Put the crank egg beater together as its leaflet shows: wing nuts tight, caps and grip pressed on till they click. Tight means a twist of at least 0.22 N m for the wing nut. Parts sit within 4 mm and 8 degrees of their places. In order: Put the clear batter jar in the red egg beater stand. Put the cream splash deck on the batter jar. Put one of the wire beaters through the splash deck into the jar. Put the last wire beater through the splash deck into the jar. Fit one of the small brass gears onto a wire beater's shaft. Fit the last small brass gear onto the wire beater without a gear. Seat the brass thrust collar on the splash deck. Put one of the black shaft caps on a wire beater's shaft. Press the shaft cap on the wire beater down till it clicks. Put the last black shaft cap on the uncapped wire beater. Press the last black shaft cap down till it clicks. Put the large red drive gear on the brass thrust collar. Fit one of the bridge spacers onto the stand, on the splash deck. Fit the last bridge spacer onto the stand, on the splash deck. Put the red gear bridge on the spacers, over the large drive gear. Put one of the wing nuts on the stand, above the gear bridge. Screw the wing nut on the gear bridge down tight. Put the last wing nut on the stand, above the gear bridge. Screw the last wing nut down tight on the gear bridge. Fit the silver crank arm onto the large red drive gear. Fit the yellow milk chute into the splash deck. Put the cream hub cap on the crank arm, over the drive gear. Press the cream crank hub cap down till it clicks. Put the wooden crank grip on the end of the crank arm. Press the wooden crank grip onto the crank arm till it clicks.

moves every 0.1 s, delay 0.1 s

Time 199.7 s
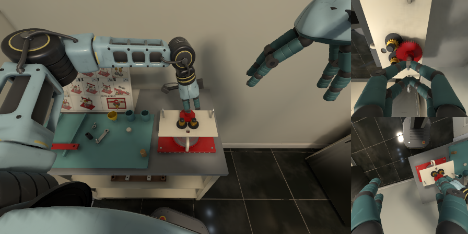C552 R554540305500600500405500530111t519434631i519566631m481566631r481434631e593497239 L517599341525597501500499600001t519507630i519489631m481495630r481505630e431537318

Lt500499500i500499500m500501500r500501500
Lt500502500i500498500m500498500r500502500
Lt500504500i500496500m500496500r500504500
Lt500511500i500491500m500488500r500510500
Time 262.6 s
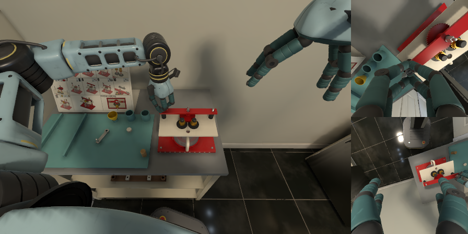C551 R555541305500600500405500530111t519434631i519566631m481566631r481434631e594497240 L487598342501600500566500424000t519504631i519494631m481495630r481506631e416541314

L500500499500573500500m500515492
L500500500500569499500
L500500500500551499500i500517491r500483491
L500500499500530500500t500496498i500508496m500506497r500492496
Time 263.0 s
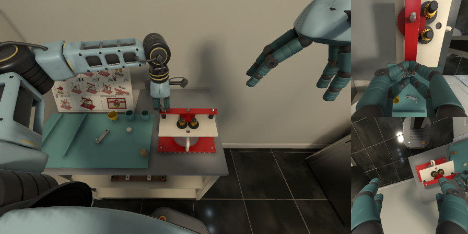C551 R555541305500600500405500530111t519434631i519566631m481566631r481434631e594497240 L487598342501600500494500400000t519504631i519494631m481495631r481506631e416542314

Lt500493497i500512494m500510495r500488494
hold
Lt500495498i500509496m500507497r500492496
Lr500491496
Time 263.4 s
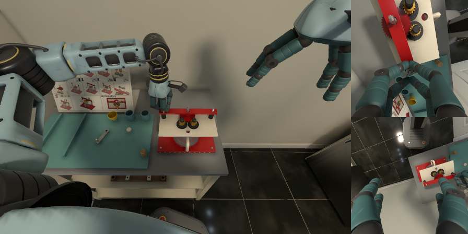C552 R555541305500600500405500530111t519434631i519566631m481566631r481434631e594497240 L487598342501600500469500405000t519504631i519493631m481495631r481506631e416542313

L500499499500496500500
L500495499500475500500e502494500
L500491499500451500500e501491499
L500488499500432500500t500494497i500510496m500508496r500490496
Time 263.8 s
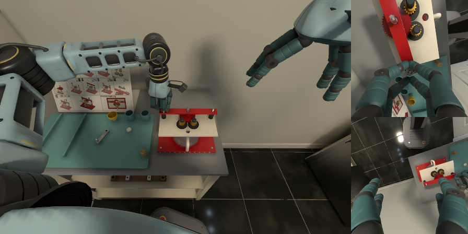C552 R555541305500600500405500530111t519434631i519566631m481566631r481434631e594497240 L487598342501600499474500403000t519505631i519493631m481494631r481506631e416542313

L500487499500423500500t500493497i500512495m500510495r500488495
L500489499499419500500t500492496i500514494m500512494r500487494
L500492499499417500500t500491496i500515493m500513494r500486493
L500495499499417500500t500490495i500517492m500515493r500484492e503493500
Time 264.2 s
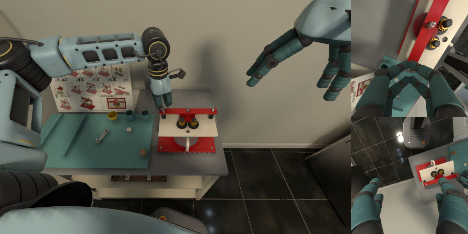C551 R555540305500600500405500530111t519434631i519566631m481566631r481434631e593497240 L487595342501600500538499408000t519504631i519493631m481494631r481506631e415539313

L500498499500417500500t500489495i500518491m500516492r500483491e502491499
L500499498500417501500t500495498i500509496m500507497r500491496
L500499498499417501500t500497499i500505498m500504498r500495498
L500499498499417500500t500498499
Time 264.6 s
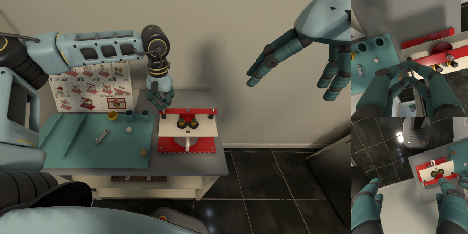C552 R555540305500600500405500530111t519434631i519566631m481566631r481434631e593497240 L487594342501600500598499483000t519505631i519494631m481494631r481506631e416537313

L500499499499417500500i500505497m500504497r500495497
L500501499500416500500
L500503499499416500500r500496497e503494500
L500506499499417501500m500504498r500496498
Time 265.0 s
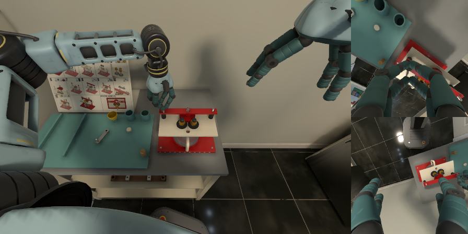C552 R555540305500600500405500530111t519434631i519566631m481566631r481434631e593497240 L487593342501600500575499566000t519505631i519493631m481493631r481506631e416536312

L500509499499425500500
L500510499500466500500i500505498
L500511499500513500500
L500508499501550500500t500498499
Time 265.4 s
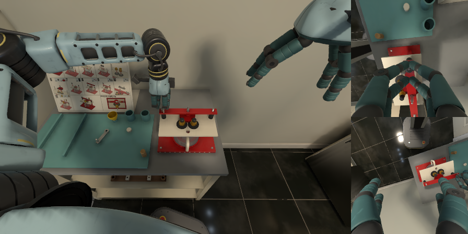C551 R555541305500600500405500530111t519434631i519566631m481566631r481434631e593497240 L487596342501600500508500600000t519505631i519493631m481493630r481506631e416535312

L500505499501567500500t500498498e502505502
L500502498501572500500r500496498e501503501
L500501498501573500500t500494497i500510495m500509496r500490495
L500500499501573500500t500490496i500516492m500515493r500484492
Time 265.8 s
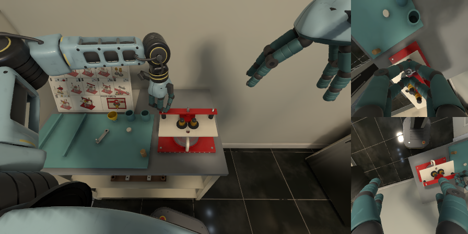C551 R554541305500600500405500530111t519434631i519566631m481566631r481434631e593497240 L487598342501600500562500579000t519505630i519493631m481494630r481506631e416537313

L499500499501573500500i500517492
L499500499501574500500t499490495m500515493r500484492
L499500499501574500500e501503501
L500500500501574499500t500490495m500515493
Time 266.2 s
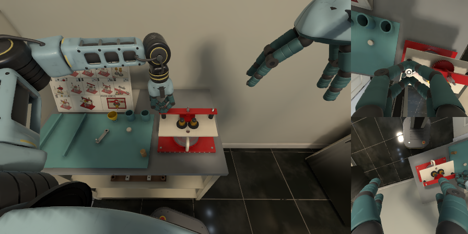C551 R555540305500600500405500530111t519434631i519566631m481566631r481434631e593497240 L487598341501600500599499512000t519505630i519494631m481495630r481506631e416538313

L500500500500573499500r500483492
L500500500500573499500t500489496i500518492
L500500500501574500500t500489495i500518491
L500501499501574500500e501503501
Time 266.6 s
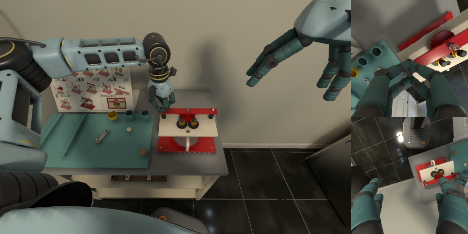C551 R555540305500600500405500530111t519434631i519566631m481566631r481434631e594497240 L487598342501600500578499438000t519504630i519494631m481495630r481506631e416540313

L500501499501574500500
L500500499501574500500
L500499499500566500500t500490495i500517491r500483491
L500496500500527500500t500496498i500508496m500506497r500492496e501497500
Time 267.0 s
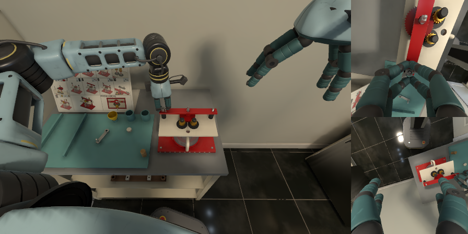C551 R555540305500600500405500530111t519434631i519566631m481566631r481434631e594497240 L487598342501600500510500401000t519504631i519494631m481495630r481506631e416541314

L500491500500481500500t500498499i500505498m500502499r500495498
L500488499500445500500t500498499i500504498r500496498
L500487498499427500500m500503498
L500489498499420500500t500498499
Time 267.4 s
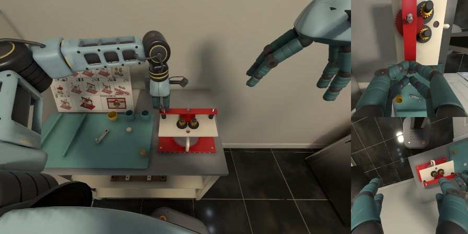C552 R555541305500600500405500530111t519434631i519566631m481566631r481434631e593497240 L487597342501600500505500400000t519505631i519493632m481494631r481506631e416540313

L500492499499418500500i500505497e501492499
L500496499499417500500e502491499
L500498499499417500500
L500499499499417500500i500504498
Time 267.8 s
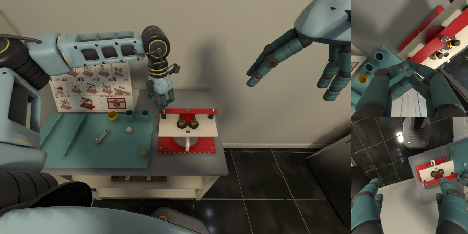C551 R555540305500600500405500530111t519434631i519566631m481566631r481434631e594497240 L487594342501600500580499439000t519506631i519493631m481493630r481506631e416538313

L500499499500417501500
L500499499500417501500
L500500498499417501500e503494500
L500501498499417500500m500503499
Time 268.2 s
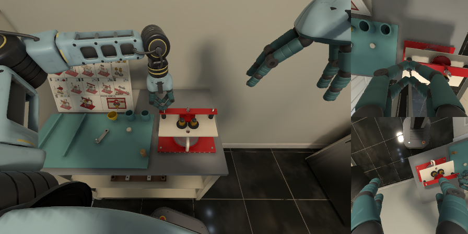C552 R555540305500600500405500530111t519434631i519566631m481566631r481434631e593497240 L487594342501600500597499524000t519506631i519493631m481493630r481506631e416536312

L500502499499417500500
L500505499499416500500t500498499r500497498
L500508499499424500500m500503498
L500511499500466500500i500504498e502500501
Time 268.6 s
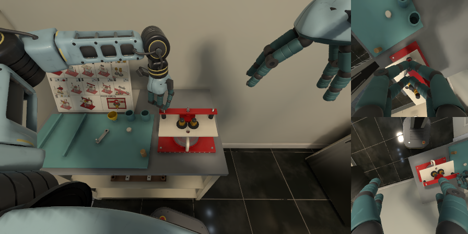C551 R555540305500600500405500530111t519434631i519566631m481566631r481434631e594497240 L487594342501600500542500591000t519506631i519493631m481493631r481506631e416535312

L500512499500514500500
L500508499501550500500t500499499
L500505498501566500500m500503499
L500502499501571500500t500497498i500507497m500506498r500493497
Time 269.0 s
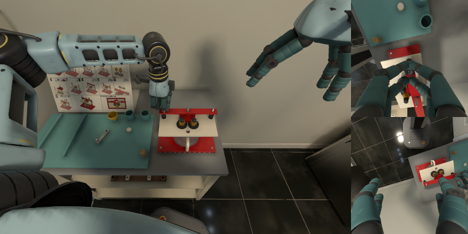C551 R555541305500600500405500530111t519434631i519566631m481566631r481434631e594497240 L487598342501600500531500595000t519505630i519492631m481493630r481506630e416536313

L500501499501572500500t500492496i500513494m500512495r500487494e501504501
L500501499501573500500t500490495i500517492m500515493r500484492
L500500499501573500500t499490496r500484492
L499500499501573500500m500515493r500484492
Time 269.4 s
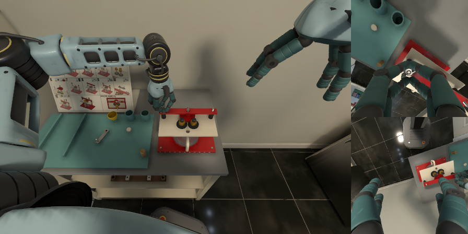C551 R555540305500600500405500530111t519434631i519566631m481566631r481434631e593497240 L487598342501600500588499547000t519505630i519494630m481495630r481506630e416537313

L499500499501573500500t500489496e500504501
L499500499501573499500
L500500500501573499500i500517492r500483492
L500500500501573499500t500489495m500515493
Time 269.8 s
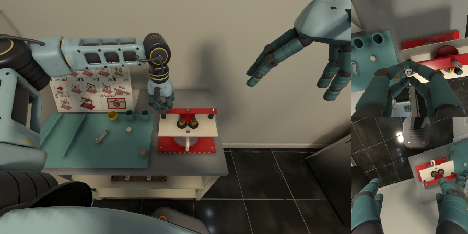C551 R554540305500600500405500530111t519434631i519566631m481566631r481434631e593497240 L487598341501600500596499471000t519504630i519494631m481495630r481506631e416538313

L499500500501573500500e501503501
L500500499501573500500i500518491
L500500499500573500500r500482491
L500500499500573500500
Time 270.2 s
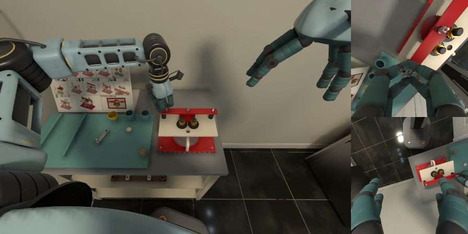C551 R555540305500600500405500530111t519434631i519566631m481566631r481434631e594497240 L487598342501600500547500412000t519504631i519493631m481496630r481506631e416540313

L500501500500569500500t500493497i500514494m500511495r500487494e501503501
L500500500501551500500t500498499i500505498m500503499r500495498
L500500500500530500500m500502499
Lt500494497i500511495m500508496r500489495
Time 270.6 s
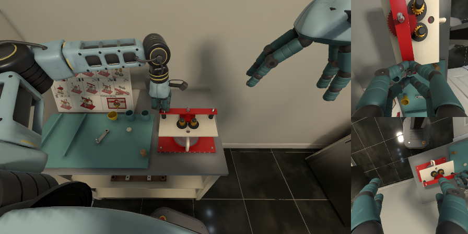C551 R555541305500600500405500530111t519434631i519566631m481566631r481434631e594497240 L487599342501600500476500403000t519504631i519493632m481495631r481506631e416541313

L500500499500505500500t500492497i500513494m500510495r500487494
Lt499495498i500509496m500507497r500491496
hold
L500499498500496500500
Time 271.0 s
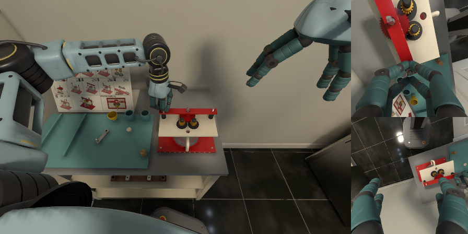C551 R555540305500600500405500530111t519434631i519566631m481566631r481434631e593497240 L487599342501600500465500406000t519505631i519493631m481495631r481506631e416541313

L500495498500475500500t500494498
L500491499500451500500
L500488499500432500500i500510496m500508497r500490496e501491499
L500487499499422500500t500493497i500512495m500510496r500489495e502490499
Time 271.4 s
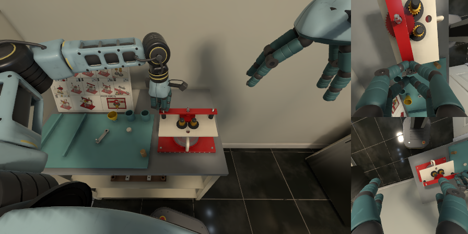C552 R555540305500600500405500530111t519434631i519566631m481566631r481434631e594497240 L487598341501600500485500401000t519505631i519493632m481494631r481506631e415540313

L500489499499419500500t500492496i500513494m500511495r500488494e502490499
L500492499499417500500i500514494r500487494e502492499
L500496499499417500500t500491496i500515493m500513494r500486493e503494500
L500498498499417500500t500490495i500517491m500515492r500484492e502496500
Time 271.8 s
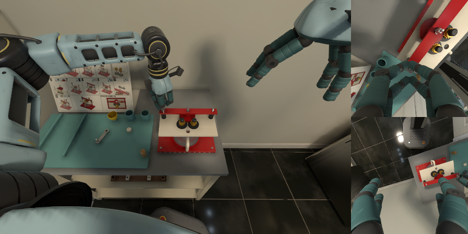C551 R555540305500600500405500530111t519434631i519566631m481566631r481434631e593497240 L487594342501600500564499423000t519504631i519493632m481494631r481506631e416537313

L500499498499417500500t500496498i500508496m500506497r500493497
L500499498500417501500t500498499i500505498m500503499r500495498
L500499499499417501500i500505497m500503498e502492499
L500499499499417501500m500504498
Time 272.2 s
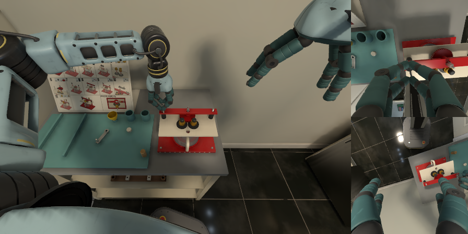C552 R554540305500600500405500530111t519434631i519566631m481566631r481434631e594497240 L487594341501600500600499502000t519505631i519493632m481494631r481506631e416536312

L500501499499416500500r500495497
L500503499500416500500t500498498
L500506499499417500500m500504498
L500508499499425501500
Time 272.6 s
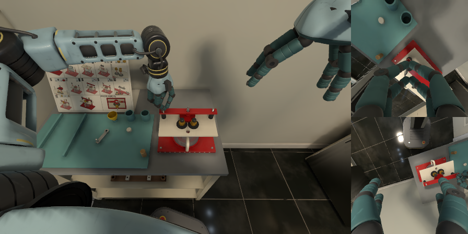C552 R555540305500600500405500530111t519434631i519566631m481566631r481434631e593497240 L487594342501600500561499579000t519505631i519492631m481493631r481506631e416534312

L500510499500466500500i500505498r500496498e502500501
L500511499500514500500e502504502
L500508499501553500500e502504502
L500505498501572500500e501506502
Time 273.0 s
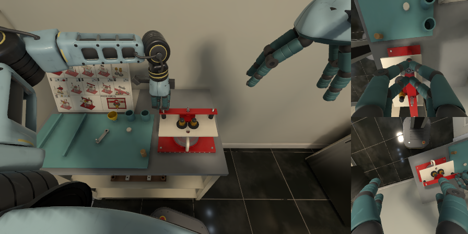C552 R555540305500600500405500530111t519434631i519566631m481566631r481434631e594497240 L487597342501600500511500599000t519506630i519493631m481493631r481506631e416534312

L500502498501579500500t500498499e502505502
L500501498501582500500t500494497i500510495m500509496r500490495
L500501499501583500500t500490495i500516491m500515492r500484491
L500500499501583500500t500489495i500517491r500483491
